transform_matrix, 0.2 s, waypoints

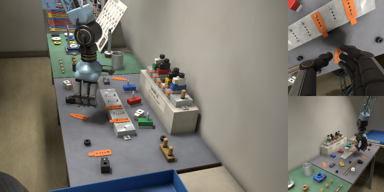R 492 -307 85, 1 0 -100, -77 -64 -1, 18, tips 0 -22 176, 30 20 178, 0 19 178, -30 20 178. Camera -73 -1199 681, 62 63 -47, 74 -66 9
matrix: 0.644 -0.765 0.011 0.492 -0.765 -0.644 -0.003 -0.307 0.010 -0.007 -1.000 0.085; gripper: 0.018; thumb: 0.000 -0.022 0.176; index: 0.030 0.020 0.178; middle: 0.000 0.019 0.178; ring: -0.030 0.020 0.178

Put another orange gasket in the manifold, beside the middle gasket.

matrix: 0.568 -0.823 0.004 0.468 -0.823 -0.568 0.001 -0.298 0.001 -0.004 -1.000 0.079; middle: 0.000 0.020 0.178; ring: -0.030 0.020 0.177
